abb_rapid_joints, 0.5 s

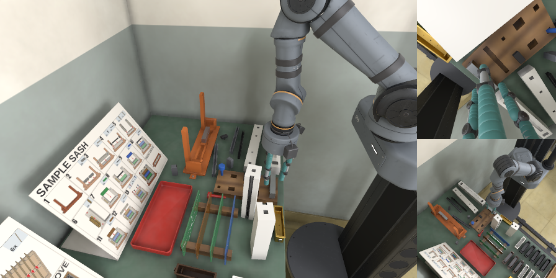R joints -51 76 47 142 3 -10 -108, 370 24 845, 0 0 -100, 100 -8 1, 49. Torso joints 827. Base. Camera 478 600 1468, 14 -76 -64, -99 -15 -3
MoveAbsJ [-51.3,76.0,46.7,142.0,3.3,-10.4,-108.3], vmax, fine, tool0;
g_MoveTo 49.5;
Set_torso [826.7];
Set_base [0.0,0.0,0.0];

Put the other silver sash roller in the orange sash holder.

MoveAbsJ [-51.6,76.1,47.2,142.1,3.2,-11.0,-108.1], vmax, fine, tool0;
Set_base [0.0,0.1,0.0];
